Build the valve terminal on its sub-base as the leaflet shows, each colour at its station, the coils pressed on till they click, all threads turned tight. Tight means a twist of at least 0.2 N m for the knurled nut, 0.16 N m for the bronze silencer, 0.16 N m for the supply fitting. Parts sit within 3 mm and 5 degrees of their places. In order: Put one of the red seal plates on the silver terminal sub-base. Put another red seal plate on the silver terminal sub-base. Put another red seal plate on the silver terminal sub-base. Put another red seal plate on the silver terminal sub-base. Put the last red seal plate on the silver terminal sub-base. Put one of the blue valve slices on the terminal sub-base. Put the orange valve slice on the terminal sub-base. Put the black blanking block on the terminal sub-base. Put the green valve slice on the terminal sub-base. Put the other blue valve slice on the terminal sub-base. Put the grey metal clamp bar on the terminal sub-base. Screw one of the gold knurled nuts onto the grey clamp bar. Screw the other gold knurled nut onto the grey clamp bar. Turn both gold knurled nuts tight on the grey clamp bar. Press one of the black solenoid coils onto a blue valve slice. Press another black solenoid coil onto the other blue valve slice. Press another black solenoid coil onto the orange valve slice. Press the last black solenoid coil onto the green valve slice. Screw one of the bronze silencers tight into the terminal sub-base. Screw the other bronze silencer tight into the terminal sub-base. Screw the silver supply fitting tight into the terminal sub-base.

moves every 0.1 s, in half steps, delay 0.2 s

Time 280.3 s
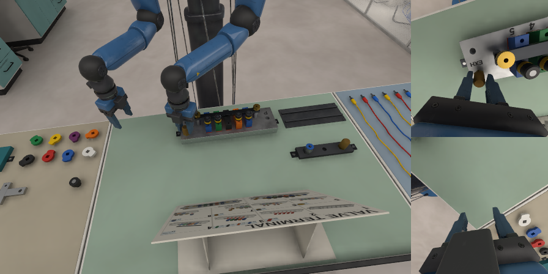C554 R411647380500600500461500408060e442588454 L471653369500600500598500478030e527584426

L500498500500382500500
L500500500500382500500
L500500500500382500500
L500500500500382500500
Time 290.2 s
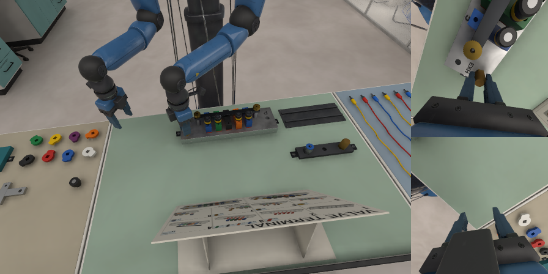C554 R411647380500600500461500408060e442588454 L470653369500600500534500406023e526584426

L502500503500618500500
L504500502502618499500
L503500500502616499500
L503500500500618500500
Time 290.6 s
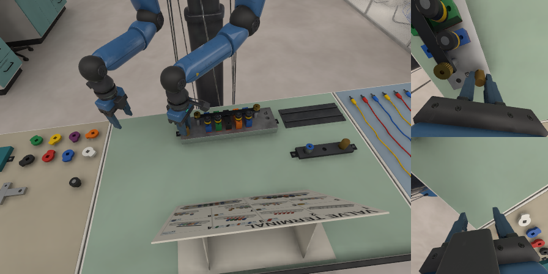C554 R411647380500600500461500408060e442588454 L470653369500600500447500415023e526584426

L503500500500618500500
L503500500500618500500
L501500502500618500500
L501500502500610500510
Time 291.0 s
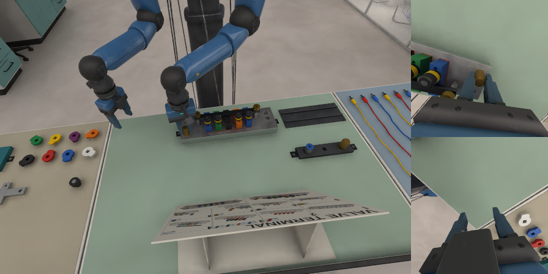C554 R411647380500600500461500408060e442588454 L471653369500600500401500488023e526584426

L500500500500576500507
L500500500500536500500
L500500500500514500500
hold
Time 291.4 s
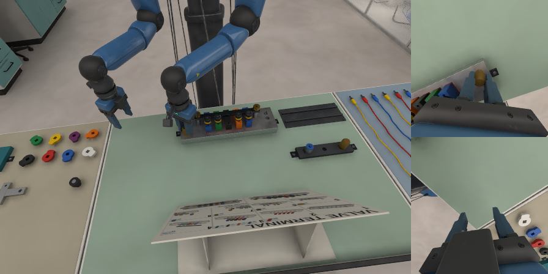C554 R411647380500600500461500408060e442588453 L471653369500600500415500553027e526584426

hold
hold
hold
L500498500500452500500
L500498500500406500500
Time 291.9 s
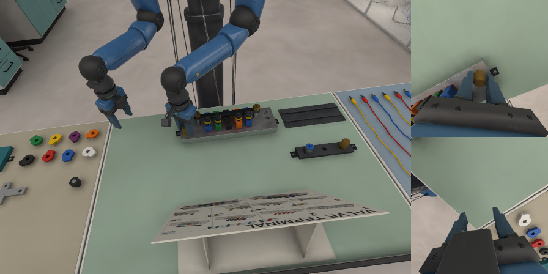C554 R411647380500600500461500408060e442588454 L471653369500600500417500556030e526584426

L501500502500390500500
L501500502500388500500
L500500500500390500500
L500498500500390500500
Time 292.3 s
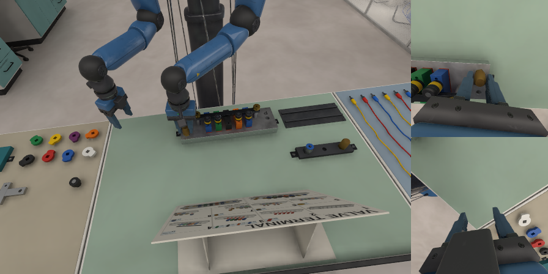C554 R411647380500600500461500408060e442588454 L471653369500600500400500492030e527584426

L500498500500388500500
L500500500502390499500
L500500500502390499500
L500500500500388500500
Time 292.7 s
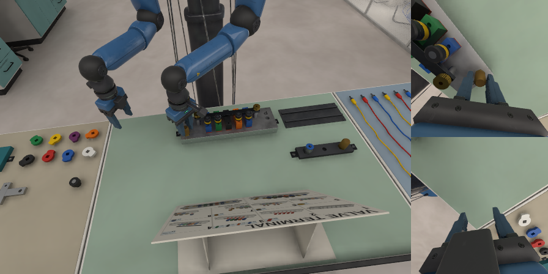C554 R411647380500600500461500408060e442588454 L471653369500600500440500420030e527584426

L500500500500388500500
L500500500500390500500
L500498500500390500500
L500498500500396500482
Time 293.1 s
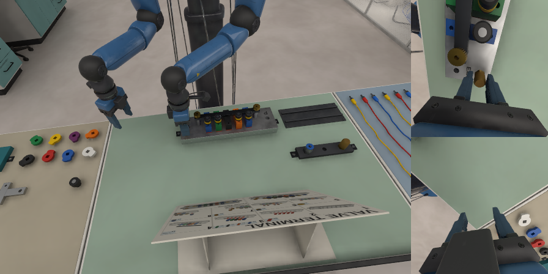C554 R411647380500600500461500408060e442588454 L471653369500600500520500402030e527584426

L500500500500428500500
L500500500500464500500
hold
hold
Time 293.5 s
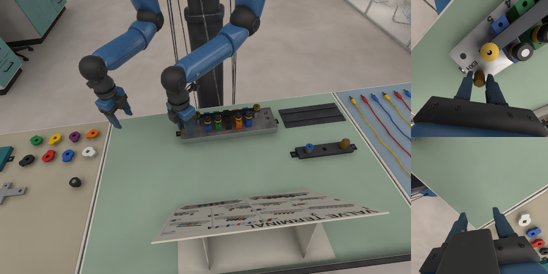C554 R411647380500600500461500408060e442588454 L471653369500600500575500433030e527584426

L500500500500500500500
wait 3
L500498500500546500500
L500496500500594500500
L500494500500610500500
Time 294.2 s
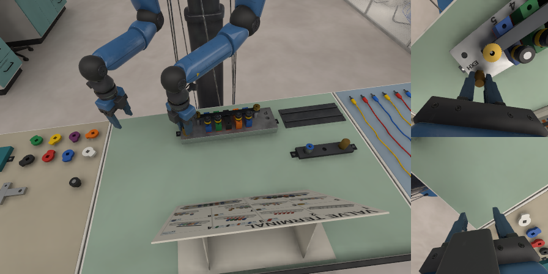C554 R411647380500600500461500408060e442588454 L471653369500600500577500436023e527584426

L500492500500610500500
L500492503500610500500
L500492503500610500500
L500492503500612500500
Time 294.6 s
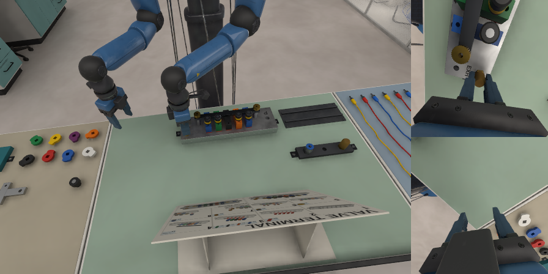C554 R411647380500600500461500408060e442588454 L471653369500600500510500401023e527584426

L500492503500612500500
L500492503500612500500
L500492503500612500500
L500494503500612500500
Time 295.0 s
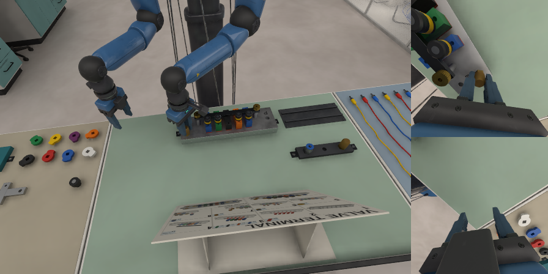C554 R411647380500600500461500408060e442588453 L471653369500600500433500426024e527584426

L501494502500614500500
L501496502500614500500
L501496502500606500500
L501498502500574500500
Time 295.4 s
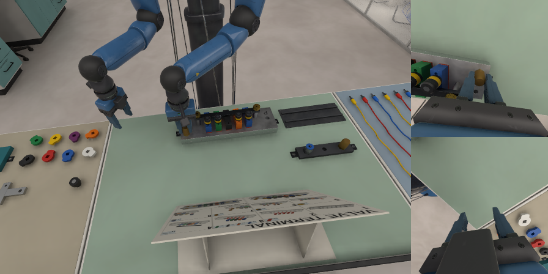C554 R411647380500600500461500408060e442588454 L471653369500600500400500501025e526584426

L500498500500540500500
L500498500500516500500
hold
hold
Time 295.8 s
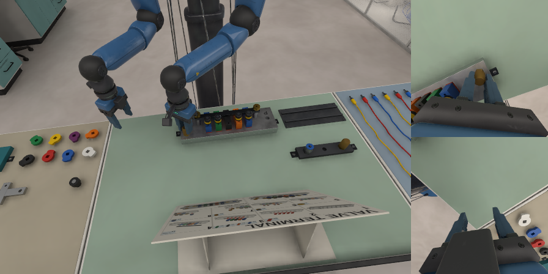C554 R411647380500600500461500408060e442588454 L471652369500600500416500553024e526584426

L500498500500502500510
L500498500500502500507
hold
hold
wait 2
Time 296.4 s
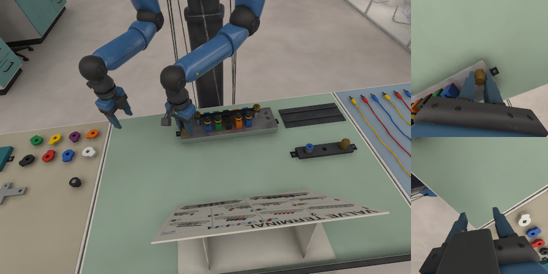C554 R411647380500600500461500408060e442588454 L471652369500600500416500555026e526584426

L501488502
L501470502
L512456499500496500511
L529448497500490500500
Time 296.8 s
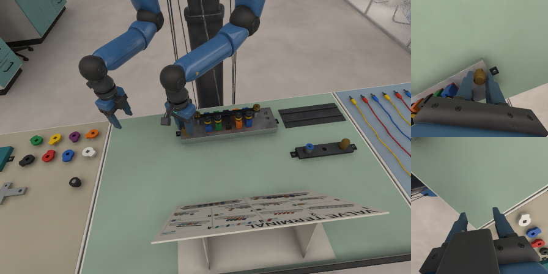C554 R411647380500600500461500408060e442588454 L471651369500600500417500555030e527584426

L559454493500482500500
L591468490500474500500
L611484488500468500500
L620496487502462499500
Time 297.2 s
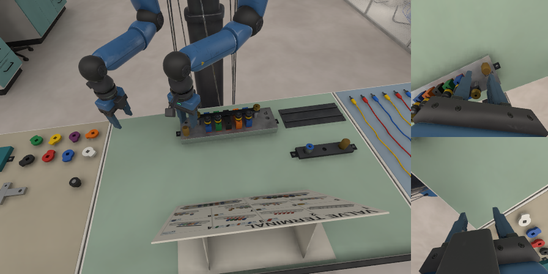C554 R411647380500600500461500408060e442588453 L477641368500600500413500549041e531585428

L622504485502458499500
L622508485500456497500
L620508487500456497500
L622508485499454498500
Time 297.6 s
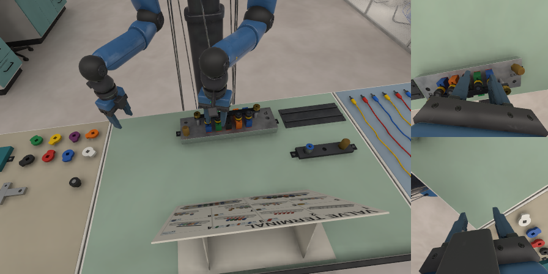C554 R411647380500600500461500408060e442588453 L503639365499600500403499523041e540588435

L622508485499452498500
L622508485500450497500
L622510485500450497500
L621510484499450498500
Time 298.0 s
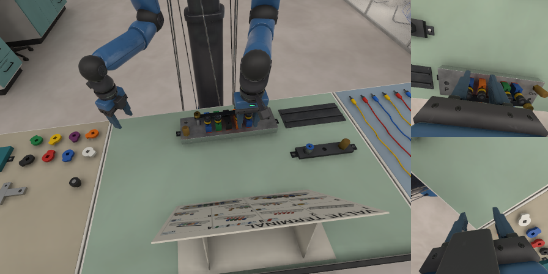C554 R411647380500600500461500408060e442588454 L529640362499600500401499489041e545588440

L621508484499452498500
L622508485502452499500
L622508485502452499500
L622508485500456497500
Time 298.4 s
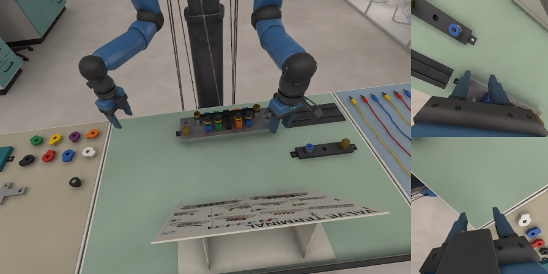C554 R411647380500600500461500408060e442588454 L555642358499600500412499453041e547588438

L622508485500458497500
L623506484499458498500
L617506486499462498500
L610508486500468497500
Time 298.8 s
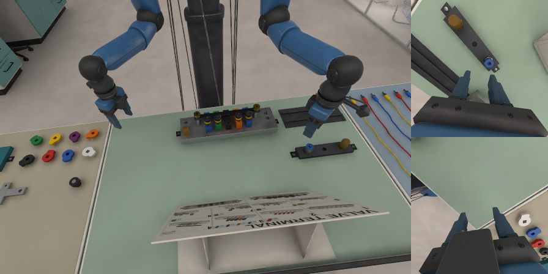C554 R411647380500600500461500408060e442588454 L581644355499600501432500426041e553587429

L590510488500476497500
L560512492499484498500
L534516496499492498500
L514516500
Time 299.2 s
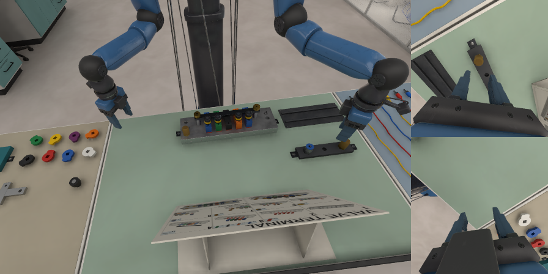C554 R411647380500600500461500408060e442588454 L605646352499600500452500412041e563583419

L503510500
hold
L500502500
hold
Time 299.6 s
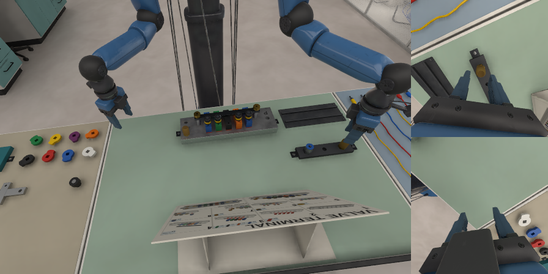C554 R411647380500600500461500408060e442588454 L609649351500600500455500411041e565582417

hold
hold
L502502499
L502504496
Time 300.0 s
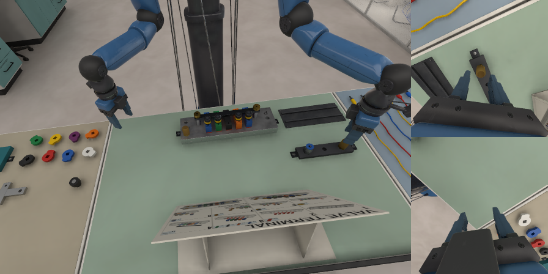C554 R411647380500600500461500408060e442588454 L609649351500600500455500411041e565582417

L502508496
L502514496
L502520499
L500524500
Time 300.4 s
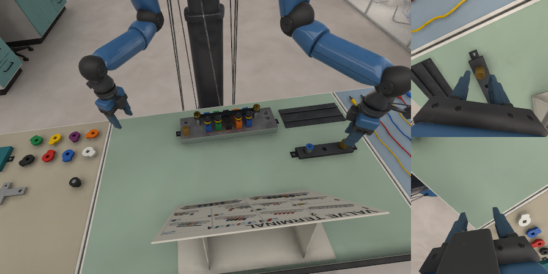C554 R411647380500600500461500408060e442588454 L609651350500600500455500411041e566581417

L500524500
L500520500
L500514500
L500510500
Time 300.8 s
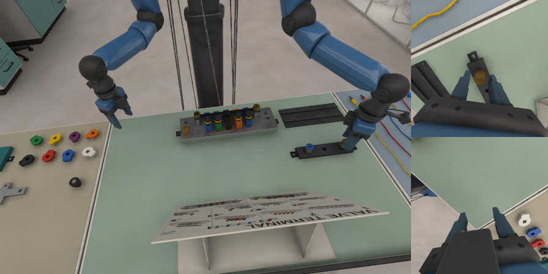C554 R411647380500600500461500408060e442588454 L610656350500600500455500411041e566581416

hold
hold
L500500500500500500471
hold
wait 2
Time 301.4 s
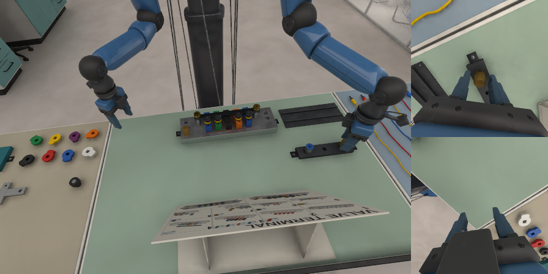C554 R411647380500600500461500408060e442588454 L610658350500600500455500411041e567581415

hold
hold
hold
hold
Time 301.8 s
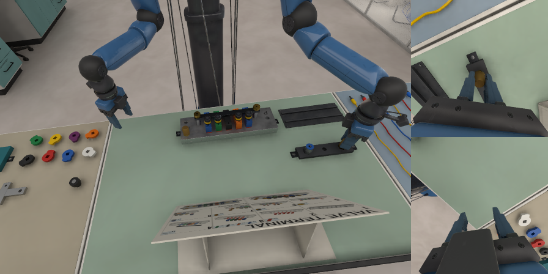C554 R411647380500600500461500408060e442588454 L610658350500600500455500411023e567581415

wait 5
L495484503500496500500
L485468506500492500500
L454466511501474502500
L422468518501454502500
L400472524500438500500
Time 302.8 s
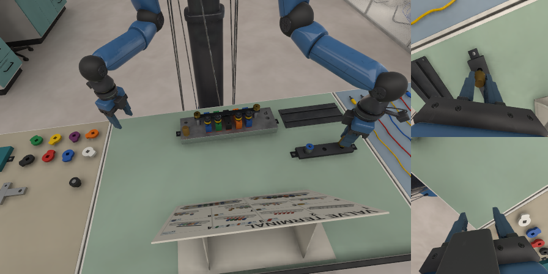C554 R411647380500600500461500408060e442588454 L607654351500600500460500408023e565582417

L388474525500426500500
L384476525501418502500
L385476527501412502500
L389478526501410502500
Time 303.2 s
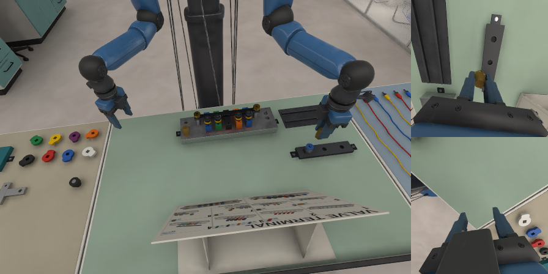C554 R411647380500600500461500408060e442588454 L585647356501600500509500400023e554586428

L392478524501412502500
L397480524501412502500
L401480523498414501500
L404480521498414501500
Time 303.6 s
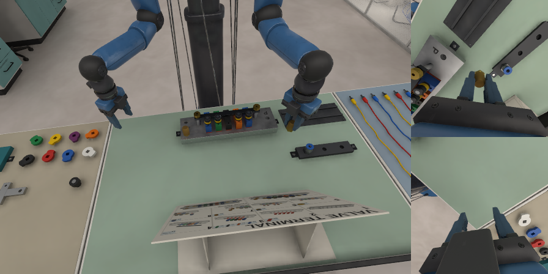C554 R411647380500600500461500408060e442588454 L561642362501600500569500427023e547588439

L404480521501414502500
L406480522501414502500
L407480521500414503500
L404480521500414503500
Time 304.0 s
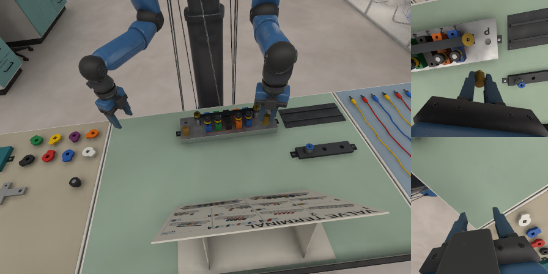C554 R411647380500600500461500408060e442588454 L540638367501600500599499484023e546588445

L404480521501414502500
L404480521501414502500
L402480520500414503500
L400480521500414500500
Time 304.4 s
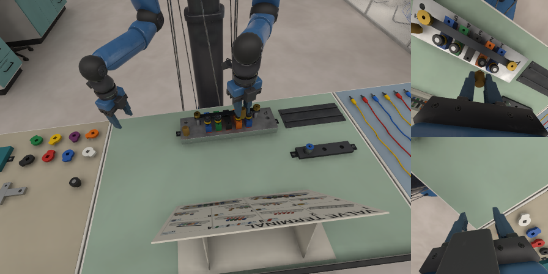C554 R411647380500600500461500408060e442588454 L519634372501600500588499547023e546588446

L398480522501414502500
L394484523500414503500
L390490524501414502500
L390510524501416502500
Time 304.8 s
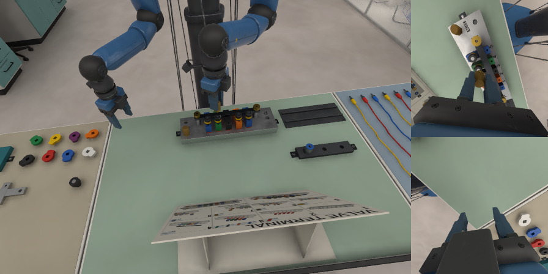C554 R411647380500600500461500408060e442588454 L498629377500600500542500591023e543588441

L396532522500422500500
L419556517500432500500
L445572512500440503500
L470568506500456503500
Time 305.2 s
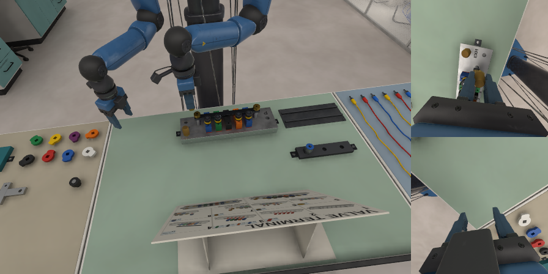C554 R411647380500600500461500408060e442588454 L475634382501600500483500599023e535587435

L488554504498472501500
L496536501498486501500
L500522500
L500510500
